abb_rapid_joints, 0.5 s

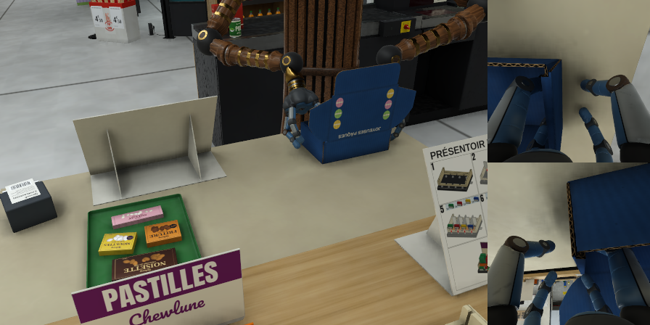R joints 42 46 -101 103 15 -59 8, 715 25 70, 61 30 -73, 23 82 52, 86, tips 0 -49 178, 47 -3 178, -3 56 180, -49 0 179. L joints 63 67 -117 112 57 -74 46, 537 260 20, 2 -3 -100, -98 21 -3, 70, tips 0 45 179, 43 1 178, -1 -44 179, -45 0 179. Torso joints 438. Base. Camera 2055 139 735, -85 -22 -49, -23 97 -5
T_ROB_R: MoveAbsJ [41.9,45.8,-101.1,102.8,14.7,-59.1,7.6], vmax, fine, tool0;
T_ROB_R: g_MoveTo 85.5;
T_ROB_R: Set_thumb [0.0,-49.4,178.4];
T_ROB_R: Set_index [46.5,-3.2,178.3];
T_ROB_R: Set_middle [-2.5,55.7,179.6];
T_ROB_R: Set_ring [-49.5,0.0,178.9];
T_ROB_L: MoveAbsJ [63.1,67.3,-117.3,112.1,57.4,-73.7,46.5], vmax, fine, tool0;
T_ROB_L: g_MoveTo 69.6;
T_ROB_L: Set_thumb [0.0,45.0,178.7];
T_ROB_L: Set_index [43.2,1.4,178.4];
T_ROB_L: Set_middle [-0.8,-44.2,178.8];
T_ROB_L: Set_ring [-44.8,0.3,178.7];
Set_torso [437.6];
Set_base [0.0,0.0,0.0];

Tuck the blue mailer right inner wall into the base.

T_ROB_R: MoveAbsJ [38.7,46.5,-100.2,101.2,14.8,-63.4,7.6], vmax, fine, tool0;
T_ROB_R: g_MoveTo 41.7;
T_ROB_R: Set_thumb [0.0,-49.5,178.4];
T_ROB_R: Set_index [20.7,-2.1,169.3];
T_ROB_R: Set_middle [20.4,11.9,162.4];
T_ROB_R: Set_ring [-49.6,0.0,178.8];
T_ROB_L: MoveAbsJ [60.9,66.9,-117.4,110.4,57.9,-75.1,46.1], vmax, fine, tool0;
T_ROB_L: g_MoveTo 50.9;
T_ROB_L: Set_thumb [0.0,44.4,179.0];
T_ROB_L: Set_index [43.5,8.6,179.5];
T_ROB_L: Set_middle [-12.8,-33.1,175.7];
T_ROB_L: Set_ring [-44.9,0.3,178.8];
Set_torso [435.9];
Set_base [-0.2,0.1,0.0];
